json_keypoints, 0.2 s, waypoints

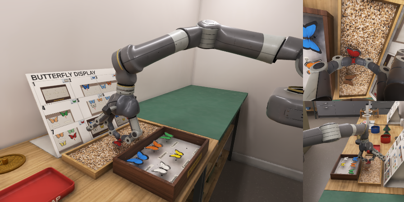R 566 406 849, 10 2 -99, 98 15 10, 7, tips 0 -17 157, 30 123 159, 0 14 160, -30 124 157. Base. Camera 132 819 1156, 57 -78 -26, -80 -60 5
{"arm": {"points": [554.2, 403.7, 968.1, 552.9, 403.6, 847.4, 579.9, 407.8, 850.2], "thumb": [0.0, -16.6, 157.4], "index": [30.3, 122.7, 158.8], "middle": [0.0, 14.1, 159.9], "ring": [-30.3, 124.5, 156.6]}, "base": [0.0, 0.0, 0.000]}

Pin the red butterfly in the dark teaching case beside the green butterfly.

{"arm": {"points": [554.2, 403.4, 968.2, 556.6, 404.1, 847.8, 576.3, 407.2, 849.9], "thumb": [0.0, -11.6, 157.4], "index": [30.3, 125.1, 156.6], "middle": [0.0, 9.2, 159.9], "ring": [-30.3, 124.2, 156.6]}, "base": [0.1, 0.0, 0.000]}
